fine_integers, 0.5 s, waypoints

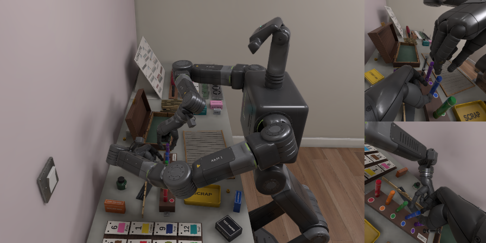R 381 -6 180, 0 1 -100, 99 11 0, 11, tips 15 28 125, 15 65 126, 7 43 74, -10 40 66, -21 39 59. L 410 -7 98, -74 -1 -67, -1 100 0, 11, tips 15 -28 125, 15 -66 126, 6 -43 74, -10 -40 66, -21 -39 60. Base. Camera 310 999 980, 1 -83 -56, -100 -2 2
38139,-648,17979,-20934,-23355,-60,1127,1516,2811,12484,1485,6536,12563,662,4339,7434,-1015,3981,6602,-2104,3896,5943,41012,-682,9847,167,-23065,60,1140,1526,-2806,12452,1487,-6577,12587,625,-4314,7437,-1007,-4004,6578,-2107,-3884,5979,0,0,0

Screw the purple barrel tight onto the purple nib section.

38270,-5896,18810,-20940,-23352,-65,1133,1518,2808,12503,1455,6567,12564,656,4328,7412,-1028,3996,6576,-2076,3890,5988,41854,-5331,11307,69,-23049,22,1142,1540,-2778,12455,1471,-6545,12579,618,-4326,7463,-1014,-4017,6546,-2112,-3883,5947,-3,0,0
